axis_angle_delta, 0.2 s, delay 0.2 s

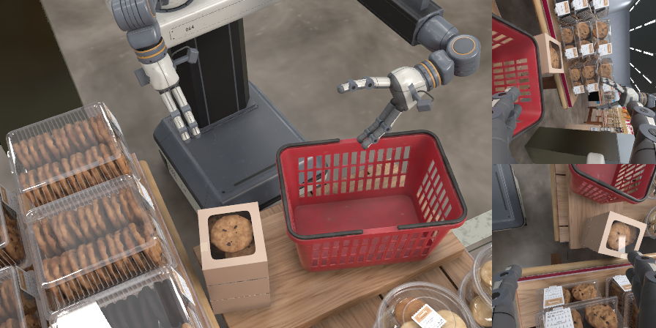R 493 -352 416, 24 8 -97, 97 -10 24, 126, tips 0 -75 146, 12 74 147, -12 74 147. L 691 -48 411, -16 -94 -29, -27 -24 93, 126, tips 0 75 145, 12 -74 147, -12 -74 147. Camera 1309 -607 1256, -58 28 -77, 51 86 -7

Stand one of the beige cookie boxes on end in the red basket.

right position: 3.1 0.2 -1.7; rotation: 0.23 -0.11 -0.97 18.2
left position: 0.0 0.0 0.0
